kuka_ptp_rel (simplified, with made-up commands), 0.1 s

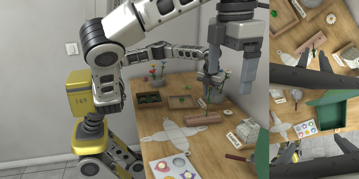R joints 1 141 6 69 139 -111 -9, 323 -461 1243, 0 0 -100, 0 -100 0, 110. L joints 99 -6 -91 52 -89 97 95, 522 -43 964, 8 12 -99, 59 -80 -5, 28. Torso joints 348. Base. Camera 80 -827 1418, 9 90 -43, 99 -14 -9

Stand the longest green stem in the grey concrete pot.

L: PTP_REL {A1 -0.01, A2 -0.11, A3 -0.01, A4 -0.20, A5 -0.01, A6 -0.01, A7 -0.09}
